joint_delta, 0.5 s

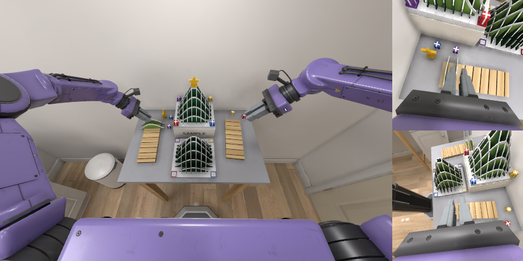R joints 158 53 20 111 1 -69 121, 458 -201 1131, 0 64 -77, 100 0 0, 13. L joints 128 27 8 81 31 -64 86, 571 254 982, 2 -56 -83, -100 -4 0, 13. Torso joints 796. Base. Head 0 54. Camera 122 0 1502, 58 0 -81, 1 -100 0

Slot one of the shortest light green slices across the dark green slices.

L447502512485499533463500 B500500500 E501499
